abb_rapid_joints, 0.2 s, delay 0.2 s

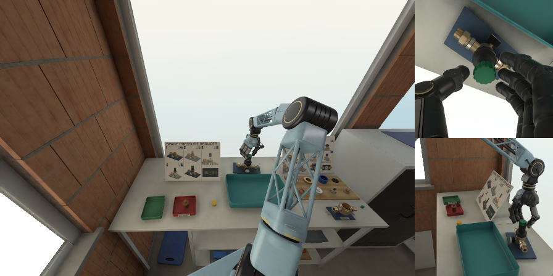R joints 54 44 29 86 -24 57 -111, 675 -432 162, 0 0 -100, -6 100 0, 49, tips 0 -37 176, 30 34 178, 0 35 178, -30 34 178. Torso joints 547. Camera 23 171 858, 78 -30 -55, -36 -93 0
MoveAbsJ [54.1,43.7,29.4,86.2,-24.1,56.5,-111.4], vmax, fine, tool0;
g_MoveTo 48.7;
Set_thumb [0.0,-37.0,176.3];
Set_index [30.3,34.0,177.9];
Set_middle [0.0,34.9,178.1];
Set_ring [-30.3,34.2,178.2];
Set_torso [546.7];

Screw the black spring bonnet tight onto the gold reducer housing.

MoveAbsJ [59.7,46.4,39.0,86.3,-32.4,58.9,-150.0], vmax, fine, tool0;
g_MoveTo 48.3;
Set_thumb [0.0,-37.6,176.2];
Set_index [30.3,34.3,177.9];
Set_middle [0.0,35.0,178.2];
Set_ring [-30.3,34.5,178.2];
